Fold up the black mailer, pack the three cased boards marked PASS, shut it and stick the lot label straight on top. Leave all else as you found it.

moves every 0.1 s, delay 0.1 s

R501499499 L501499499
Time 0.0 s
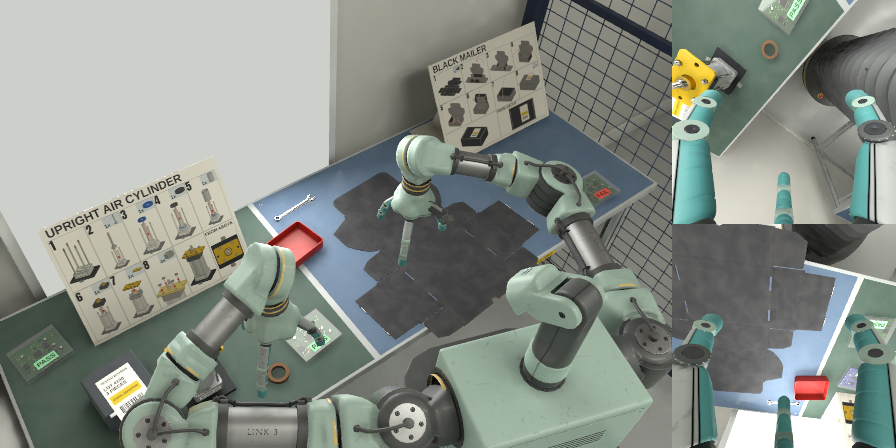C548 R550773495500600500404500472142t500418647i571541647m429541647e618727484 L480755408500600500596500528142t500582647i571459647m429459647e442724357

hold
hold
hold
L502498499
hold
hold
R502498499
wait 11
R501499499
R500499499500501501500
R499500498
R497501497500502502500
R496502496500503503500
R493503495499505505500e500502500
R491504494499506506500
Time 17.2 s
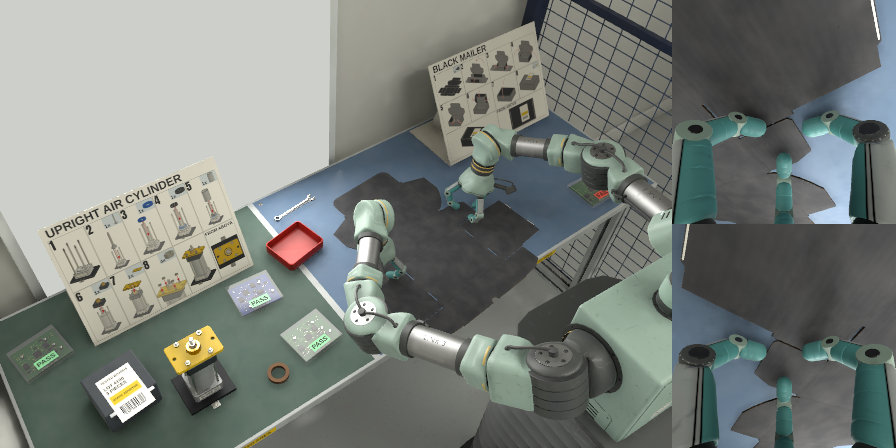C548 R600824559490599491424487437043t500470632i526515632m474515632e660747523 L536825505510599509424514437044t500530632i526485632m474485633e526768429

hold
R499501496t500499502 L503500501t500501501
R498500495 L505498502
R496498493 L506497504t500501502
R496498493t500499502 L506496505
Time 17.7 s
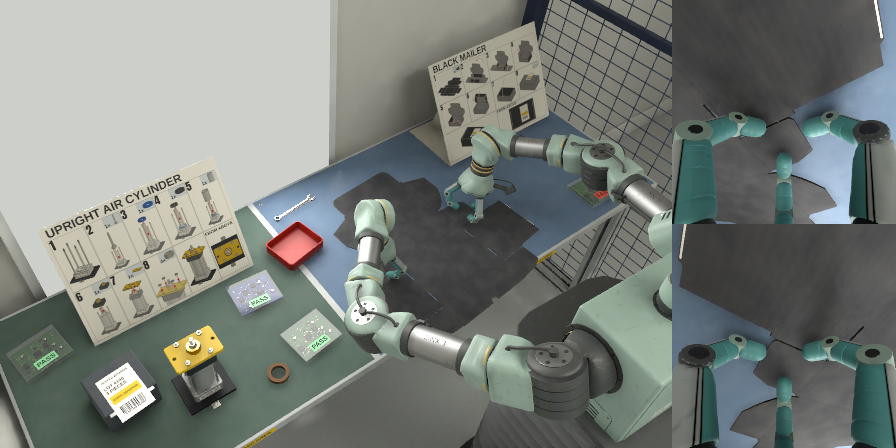C548 R599824558490599491424487437044t500470633i526515632m474515632e660746523 L537824506510599509424513437044t500530633i526485632m474485633e527767430

R499498495500502501500t500499502 L504496509500502500500
R503498497500505501500 L500497513501504500500
R506499498500507501500 L498498517501507499500
R507499498499508501500t500501500 L497498519501508499500t500497499
R506500498t500502500 L499498515t500496499
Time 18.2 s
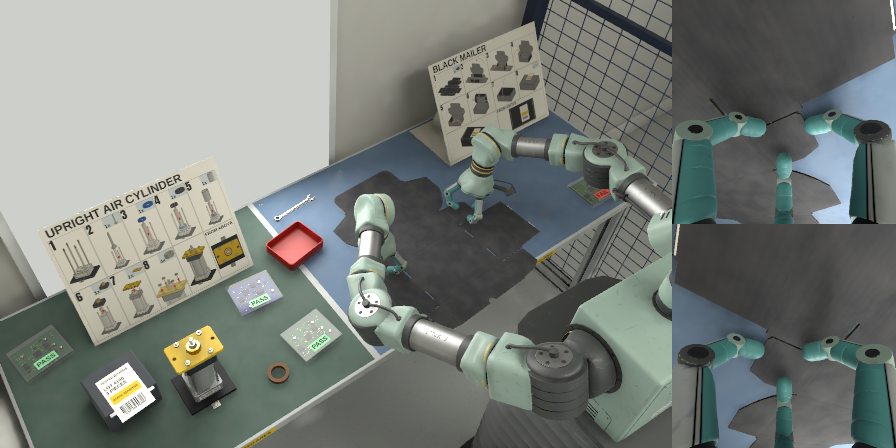C548 R600824558489599492420487441045t500468634i526515632m474515632e663746524 L536824510511599508421514441046t500533634i526485632m474485633e529766435

R503499498 L501498509500504500500
R501497497t500503499 L503495504t500495498
R500493496500501500500t500503499 L503492502
R499490496 L504489501t500494497
R498487496t500505498 L504487501t500494497
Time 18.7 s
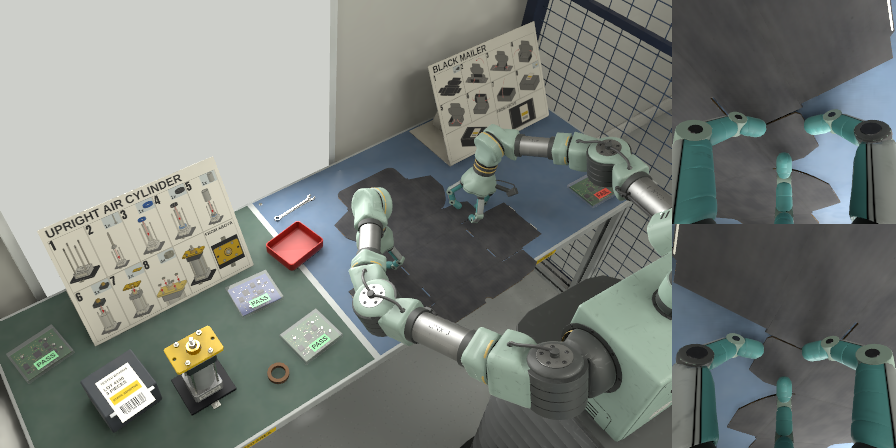C548 R601822558489599493418487444046t500467634i526515632m474515632e664745524 L536822513511599508419514443045t500532634i526485632m474485633e531764437

R497484496499500501500 L505484501501500499500t500493497
R496482495498500502500t500507497 L506482502502500498500
R494479494498500504500 L508479503503500497500t500493497
R492477492497500505500t500508496 L510477505503501496500
R490476490496499506500 L513476507504501495500t500493497
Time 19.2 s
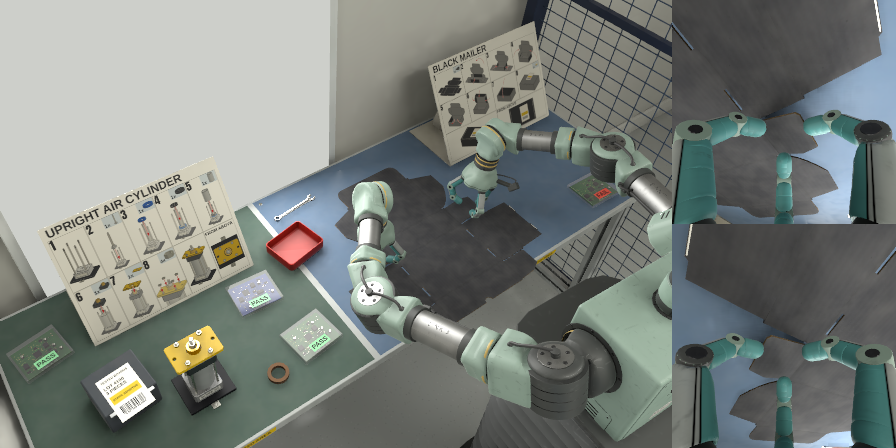C548 R600816558486599491419483444045t500468633i526515632m474515632e666741525 L537815514514599510419517443044t500531632i526485632m474485633e529761437

R487476488495499506500 L515476508504501494500t500493497
R484478486495499507500t500507497 L517478510505500493500t500494498
R482480485495500507500t500506499 L519480511505500492500
R481483484494500508500 L520482512506500492500t500498501
R480485484494500508500t500501502 L522483513506500492500
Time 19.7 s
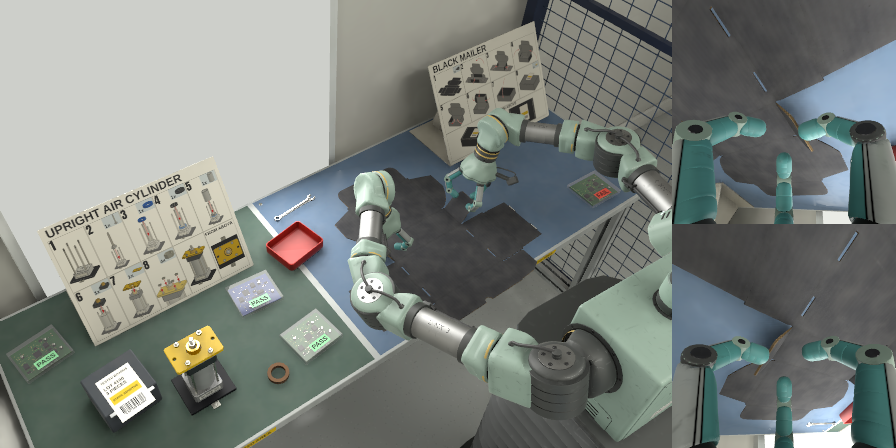C548 R593808553478596485421473445040t500476630i526515632m474515632e666739525 L543808518523596516421528445040t500525630i526485632m474485633e530759438

R479488483495500507500 L522487514505500493500t500501502
R479491483497500505500t500497502 L523489514t500504502
R478494482498500504500t500496501 L524494514502500497500t500505502
R478498482t500496501 L525497515
R478502482t500497501 L524502515
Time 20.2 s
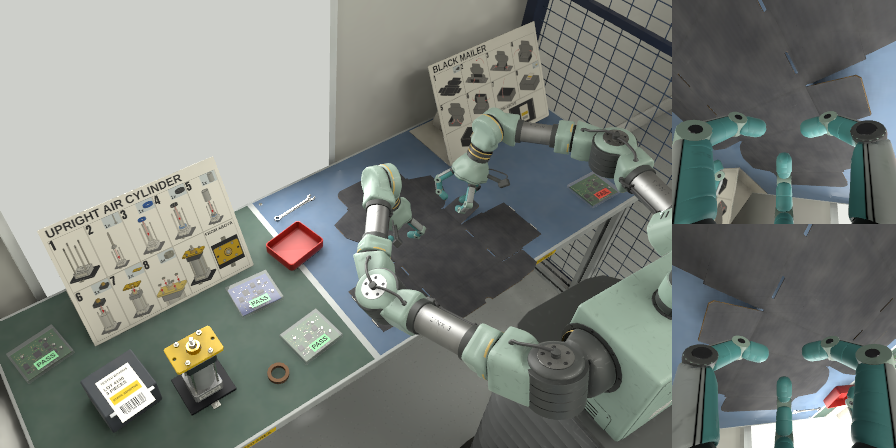C548 R585805548472594481423466446042t500472632i526515632m474515632e663739524 L551805523528594519423534446043t500529633i526485632m474485633e533760442

R478506482 L523506515
R481512485 L520512513
R484518487 L517518510
R489523490501500498500 L513523507499500502500
R492526492502500497500 L510526505498500503500
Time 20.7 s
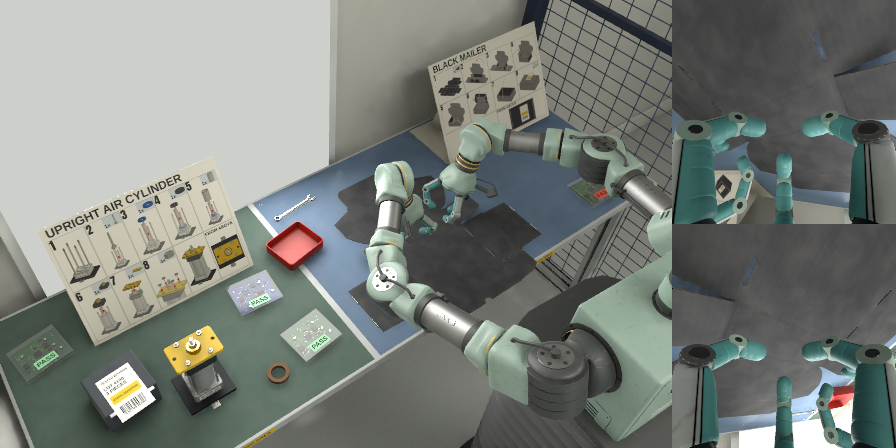C548 R578811542472594480423466446043t500470633i526515632m474515632e657743522 L559810529528594519423534446044t500530633i526485632m474485633e539762447

R495525494504500495500 L507526503497500504500
R497524496504500495500 L505525502497500505500
R499521497504500495500 L503521500497500506500
R500518497504500495500 L503518499497500506500
R501510498 L501510499
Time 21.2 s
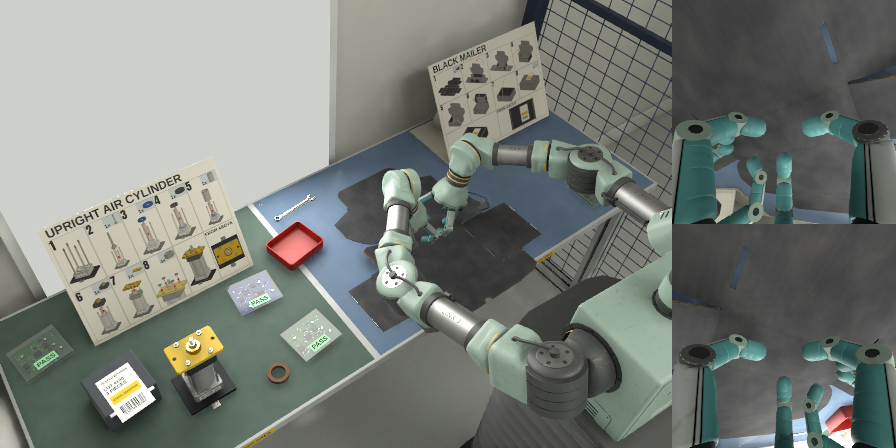C548 R576821541479597485421474445043t500470633i526515632m474515632e651747519 L560821530521597515421526445044t500530633i526485632m474485633e544765450

R503500500 L499501497
R508481503 L494482494
R514462507 L488462490e487484496
R524443514 L478443483
R531435519 L472435478
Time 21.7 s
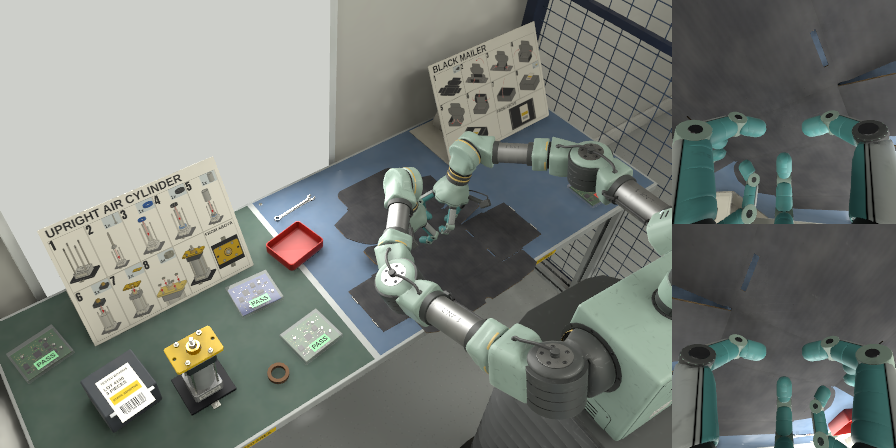C548 R579814544480597486420476444043t500470633i526515632m474515632e654742521 L557813528520597515420524445044t500530633i526485632m474485633e541761448

R527448516 L476448480
R518468509 L485468487
hold
hold
hold
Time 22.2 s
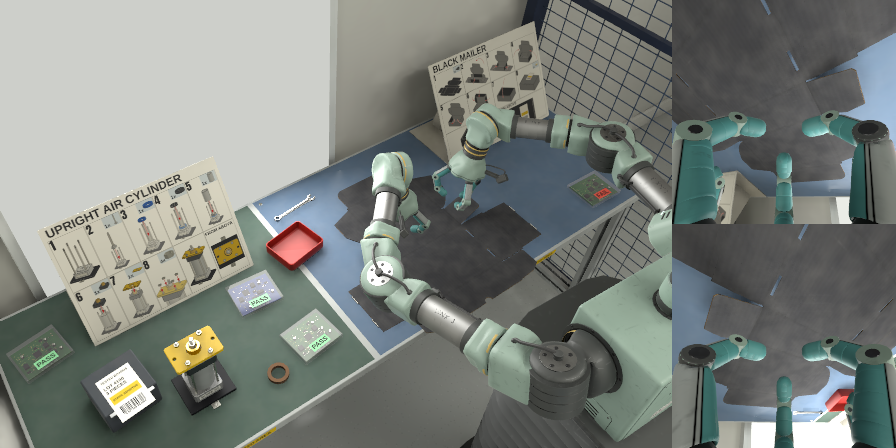C548 R586801548480597486421476444043t500470633i526515632m474515632e660734524 L551801523520597514420525445044t500530633i526485632m474485633e534754445

hold
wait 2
L501498498
R501498497 L501498498
hold
hold
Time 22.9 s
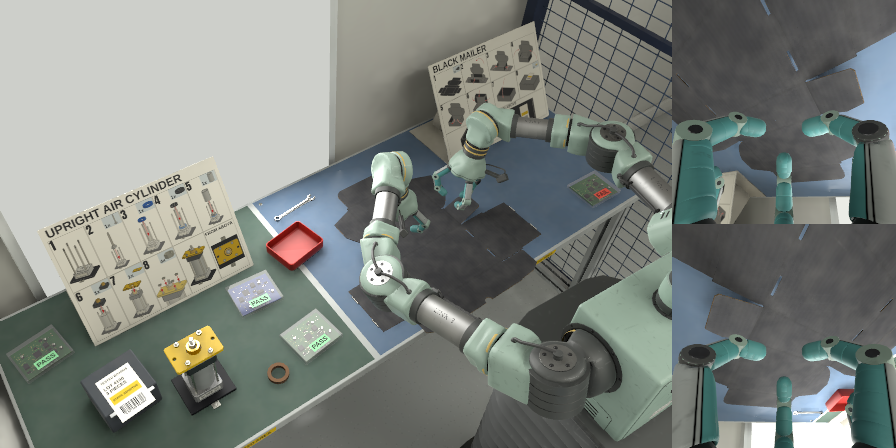C548 R586801548480597486421476444043t500470633i526515632m474515632e661733524 L551800523520597514420524445044t500530633i526485632m474485633e534754445

hold
hold
R503500483504497501500 L506500500499506502500t500504503i507496507m493496507
R504501467508494502500 L511502502498511505500t500510510i510495512m491495512
R506502451512490503500 L516503503497516507500t500513513i509495511m491495511
R508502439515488504500 L520505504496520510500i507496507m493496507
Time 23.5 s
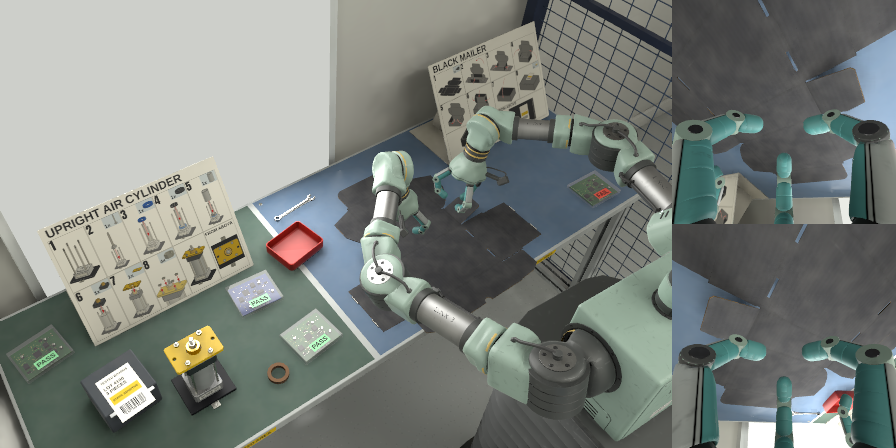C548 R587801541479597491424479439043t500470633i526515632m474515632e666732525 L553801524518598511415521451064t500539642i535480643m465480643e536753447

R509502428518485504500 L522507504496524511500
R510503419520484504500 L525511505496527513500t500502501i502498502
R510504413521482504500 L526515505496529513500t500501499
R510504411521482503500 L523521504496525511500t500502500
R510505410521482502500 L519528503497518508500t500501500
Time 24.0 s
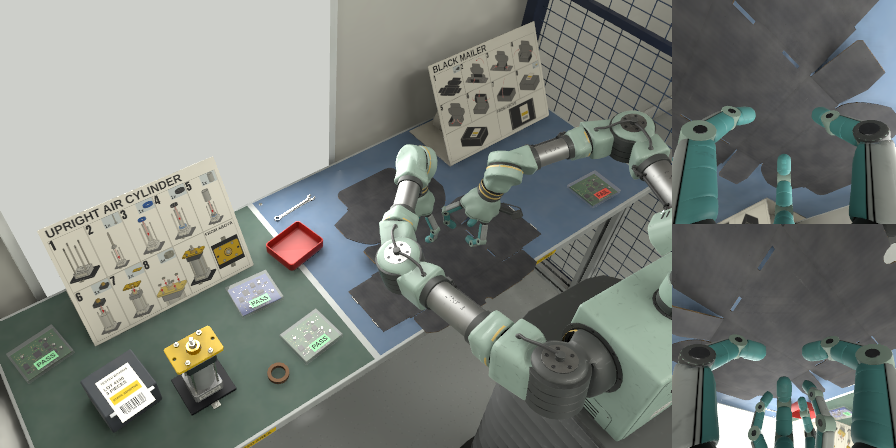C548 R589803516475596510437492423043t500470633i526515632m474515632e669727526 L560805525506600503402506479073t500544646i539477646m461478646e545750455

R510511415520484501500 L513535501498510505500
R511521424518486500500e441499478 L509540500
R511533441513490500500 L505538499
R511544460 L503532499
R509548478 L502522499
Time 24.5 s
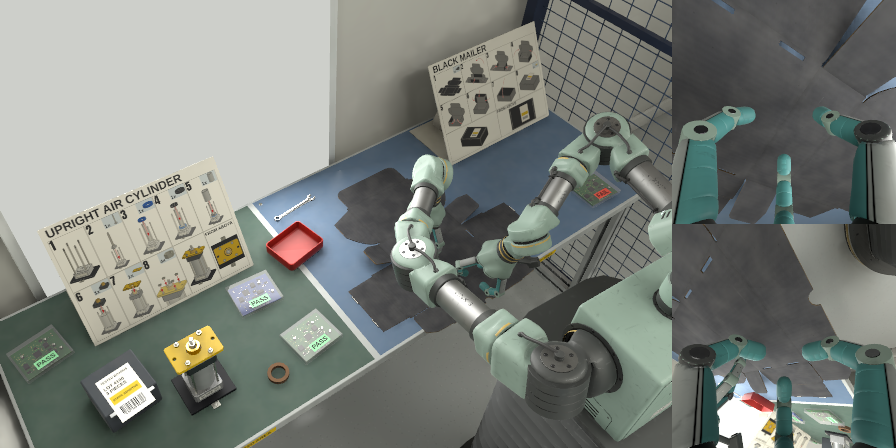C548 R593812486470591529453512412043t500470633i526515632m474515632e649728519 L565820526500600500400500491074t500545647i539477647m461478646e550757457

R506545490e495547498
R501533498e503540501 Lm499499501
R498520503e505525502
R496508507e507513503 Li500499501
R495502508e504502502
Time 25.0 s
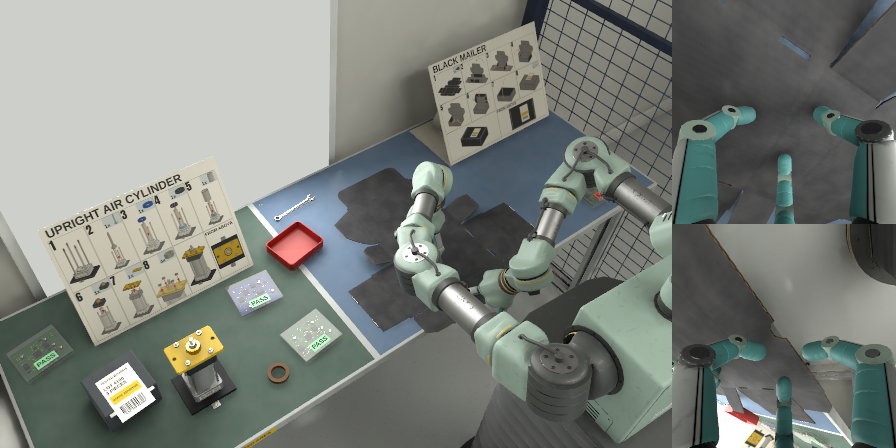C548 R594824484470591529454513412043t500470633i526515632m474515632e648741518 L565821526500600500400500491073t500546646i539478646m462479646e551757457

R496495506e505498503 Lt500499500m499498501
R497488505e503491502 Li500499502m498498502
R497481504 Lm498497502
R496476506 Lt500498501
R494473509 Li500498502
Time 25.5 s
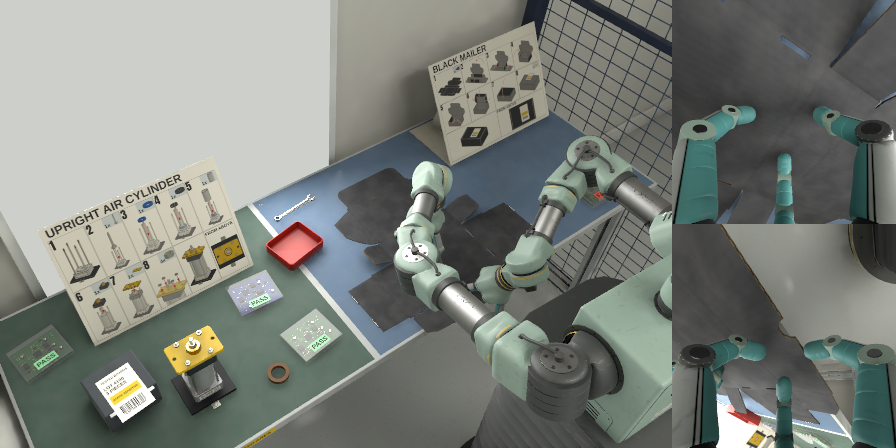C548 R593821486470591529454513412046t500470633i529517633m474515632e649738519 L565821526501600500400501491073t500545646i539478646m462479646e551757457

R491471513i496497499 Lm497496501
R487471519i494496498 L501509498t500499500
R483471525i490494496
R479474530501500502500i487493495 Lm497496501
R478478533503501503500i485492494e508485503 Li503497502
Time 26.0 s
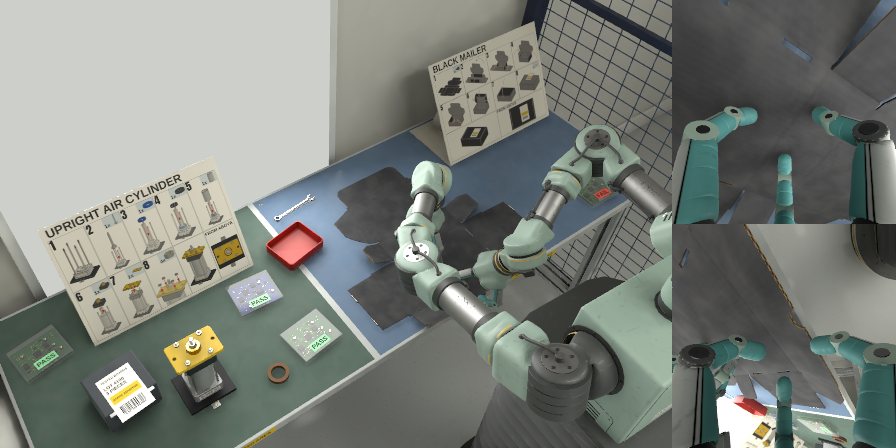C548 R589811491471591528454513412050t500470633i534520635m474515632e652731520 L565821527500600500400500491072t500544647i535479646m459478647e551757457

R476486535506501504500i485491495e503490501 Li506495502m501496501
R476494537508501505500i486491496e499496499 Li509494502m503496501
R478504534508501505500i491493499 Lt500500499i510494501m504496500
R480507530509501506500 Li511493501m505496500
R483512525508501506500i498497501 Lt500501499i512493501
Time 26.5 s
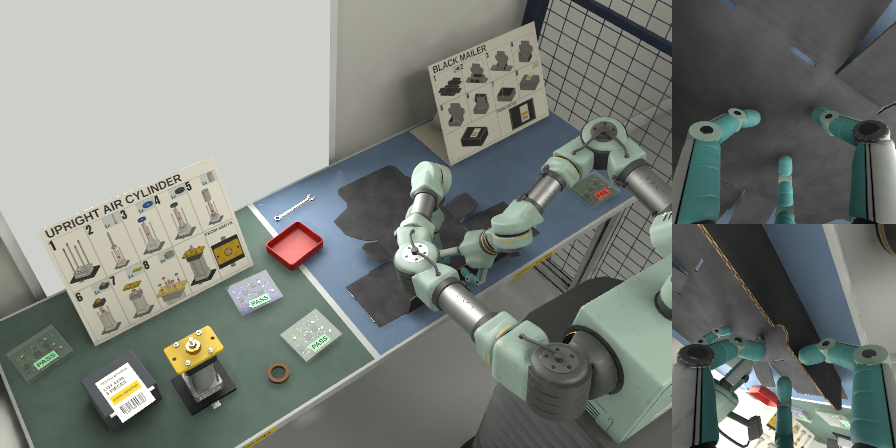C548 R581807503467588535453516413039t500470633i520512629m474515632e653729520 L564821527501600501400501491071t500544646i534480646m458477647e551758457

R486516521i500498501 Lt500501500i512493502m505497501
R490515515504500503500i501499502 Li513492502
Ri503501502 Li514492502m506497501
R501499500500500500500i505502503 Li515492502
R506487492498500499500i506503504 Li515492502m506497500
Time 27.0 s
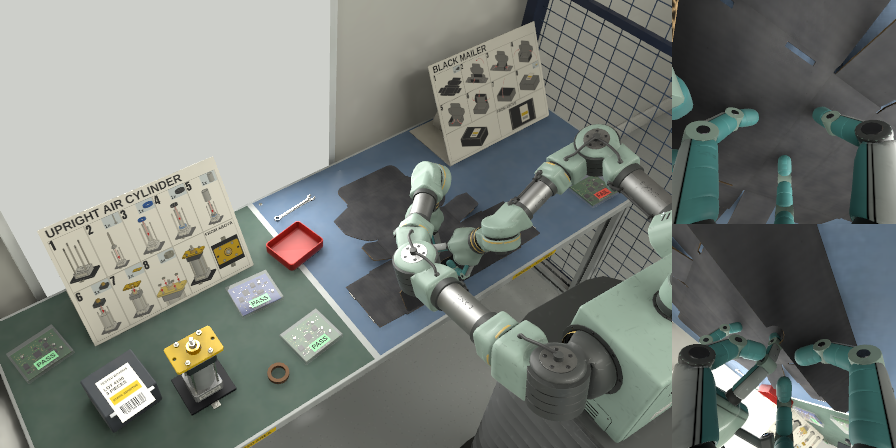C548 R576812510463584540452520415038t500470633i519511629m474515632e652733520 L564821527501600501400501491073t500545646i536479646m459477647e551758457

R512479484495500497500i507503504 Li515492502m507497500
R516473477494499496500i507503504e504477500
R518469474492499494500i507503503 Li515491502m506498500
R516465476491499493500i505503502 Li516491502
R511470482492499494500 Lm505499500
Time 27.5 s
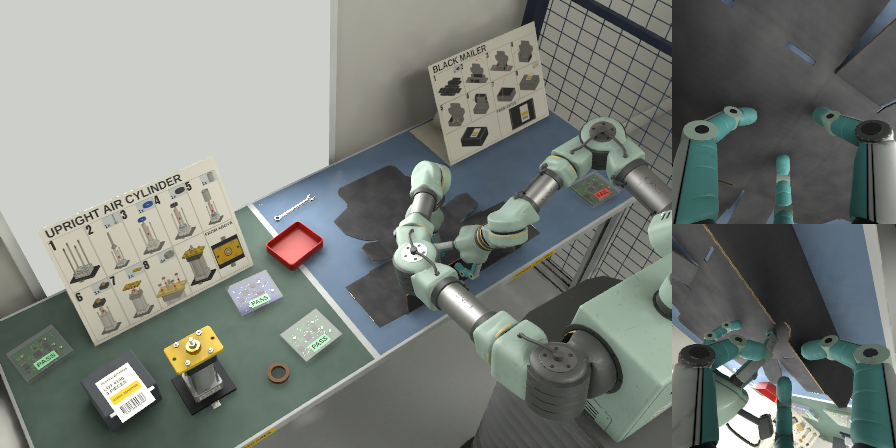C548 R581804503467588534453516413045t500470633i529515635m474515632e654725520 L565821527501600501400501491073t500545646i538478646m462476647e551757457

R507480489i500500499 Lm503500500
Ri498499498 Lm503501500
Ri497499498
Lm502501500
Li515491502m502502501
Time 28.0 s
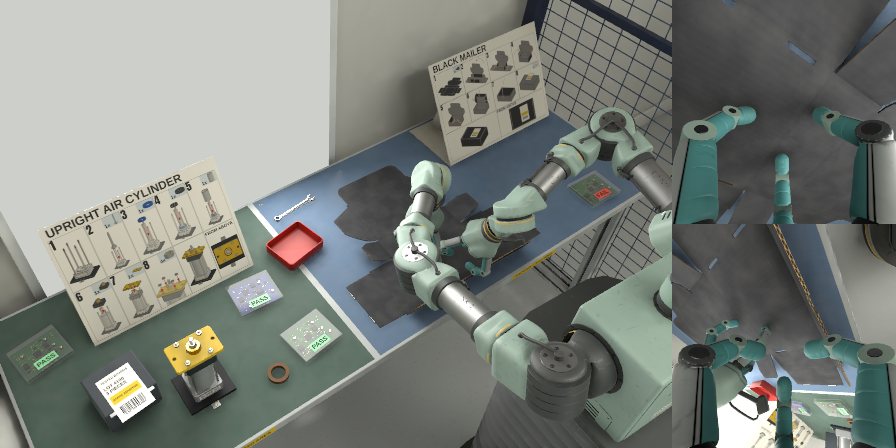C548 R583798500470591529454513412045t500470633i527515633m474515632e655721520 L565821527501600500400501491073t500545646i539478646m463476646e551757457

Lm501502501
hold
R500499500 Li515491501m501502500
R499500501 Lm500503500
hold
R499500501
Lm500503500
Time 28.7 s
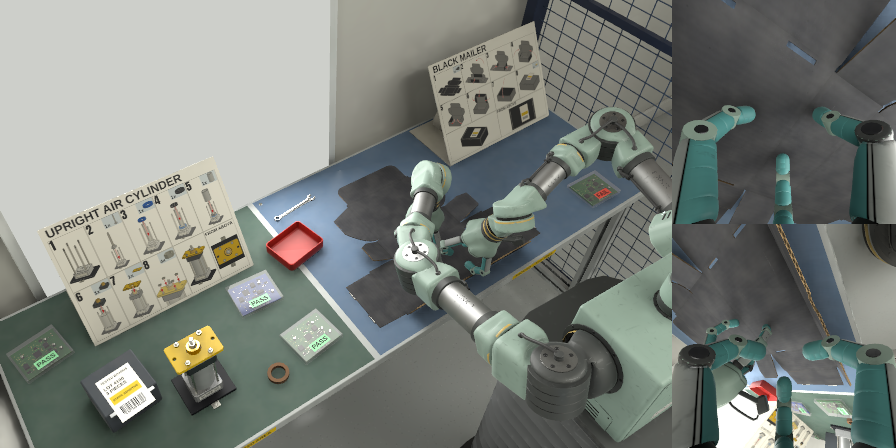C548 R583798500470591529454513412044t500470633i527515633m474515632e655722520 L565821527501600500400501491074t500545646i539478647m462477647e551757457

hold
Li514491501m499503500
hold
R504499506496503500500 L501505496m499503500
R513498528485513499500 L501494496
R524496551474524497500 L497482495501497500500t500494495i500500496m506505493
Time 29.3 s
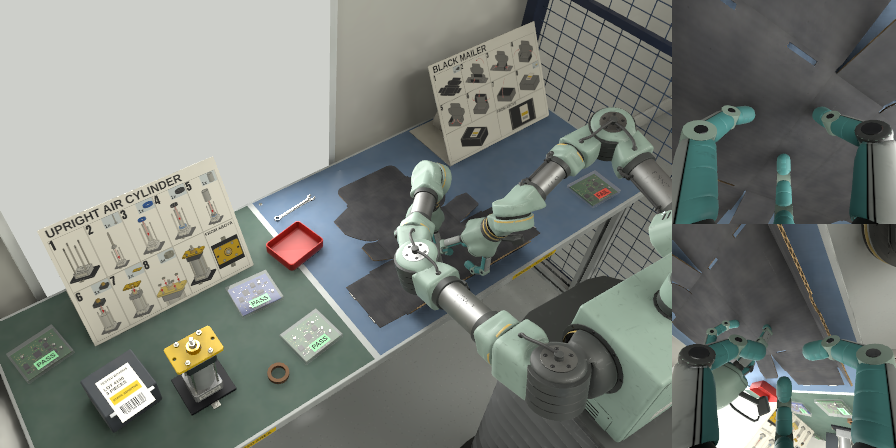C548 R584798502472592526452510413044t500470633i527515633m474515632e657722521 L565821526501600499400501491076t500545646i542475647m461478646e551757457

R532495569466532494500 L484472493502487498500t500489491i491505492m511506486
R535496576464533493500 L469465491503476495500t500488488i491505499m511505488
R533501577469529493500 L457465487503467492500t500493492i490506492m503501494
R528507577477521495500 L451468484504465490500t500500498i489507491m503501498
R523515578486513497500 L447474480504469490500i490506490e466501471
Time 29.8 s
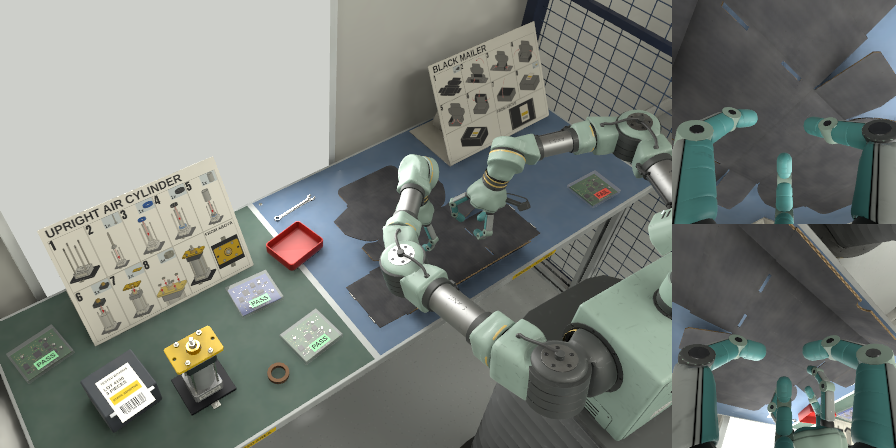C548 R597799532484598492420483442044t500470633i527515633m474515632e675730527 L552809523508600505409509459049t500533635i529483636m473485634e540753451

R519520579493506500500 L445482476504476491500t500502501i497502495
R518524578 L443493470504485492500t500499499i499501498m501500499
R516526572499500502500 L447503468504493492500t500498497
R512531551499500503500 L461518475504498493500t500497498
R506536528499500504500 L479529485504500494500t500499501i497502499m502501499
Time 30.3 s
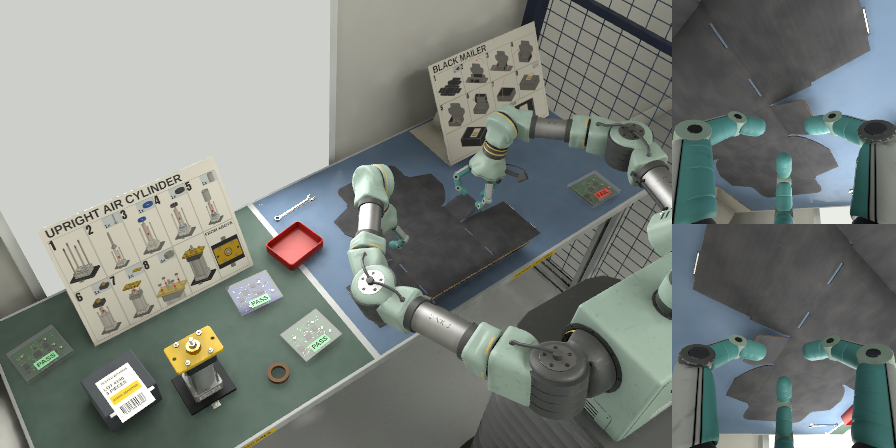C548 R603809559482598487419478446044t500470633i527515633m474515632e671738526 L533809513518598512419521446045t500532633i526485633m474485632e527756436

R499537507498500505500 L496535496504500494500t500495500i491505496m508505496
R495533497498500505500 L507532503504500495500t500499499i497501499m502501499
R490524491 L513523507t500495496i494503497m506503497
R487514489 L516514508t500501499i505497502m495497502
R487503489 L516503508
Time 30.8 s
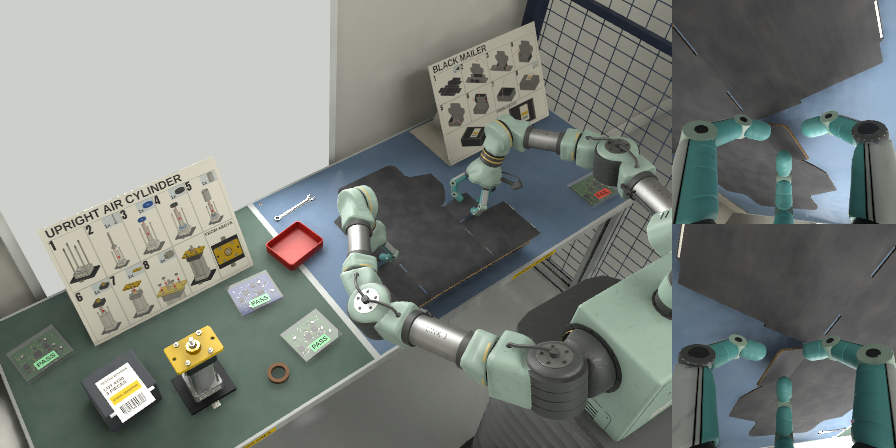C548 R600820559478596485420473446044t500470633i527515633m474515632e668747525 L535819515523596515420528447034t500528631i521488630m480488630e529764435

R488494490 L513494507
R489485490 L512485507
R489478490500500501500 L513478507
R487475488 L515475508501500499500
R485475487499500502500 L518475510501500498500
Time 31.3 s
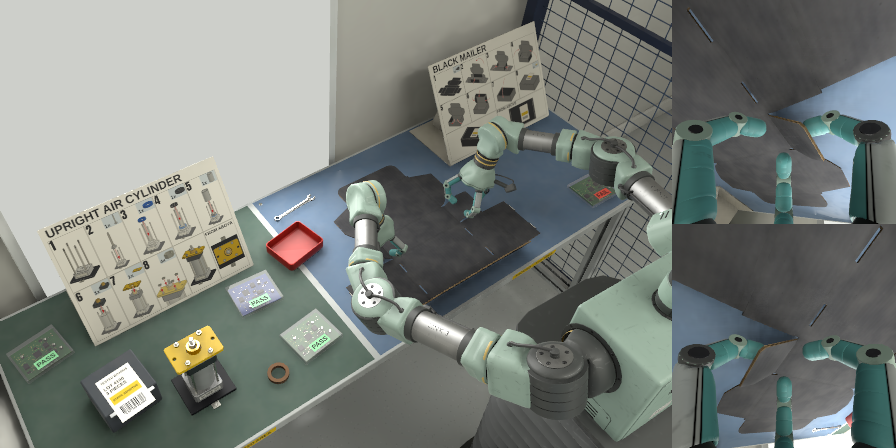C548 R595815556477596485420472446044t500470633i527515633m474515632e666744525 L540815518523596516420528447044t500531633i526485632m474485632e530762438

R481477484498500503500 L521477512502500497500t500499500
R478480483497500504500 L523480514503500496500
R476485482497500505500 L526485515503500496500
R475490481t500501499 L527490516502500496500
R475496480 L528496517
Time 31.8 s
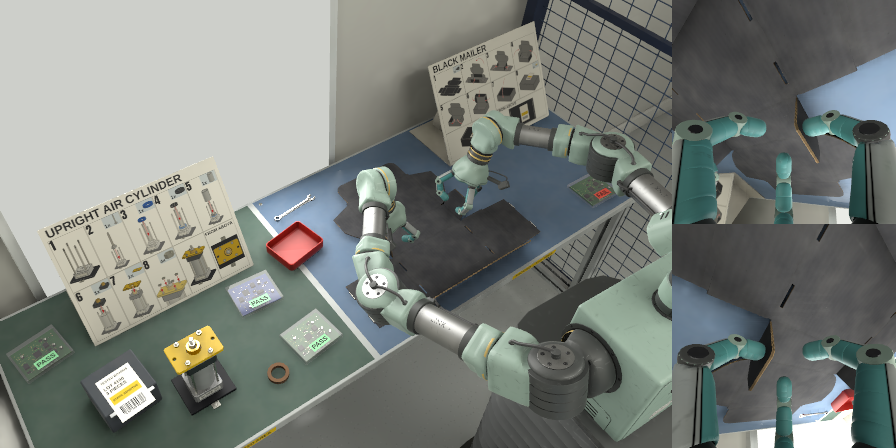C548 R586809550473594482422467447045t500469633i527515633m474515632e663742524 L548808524527594519421533448044t500531633i526485632m474485632e533760442

R475501480499500501500 L527501517
R477506482 L525506515t500498499
R479511483 L523510513
R484517487501500499500t500501500 L518517510499500502500
R489522490502500497500 L513522507498500503500
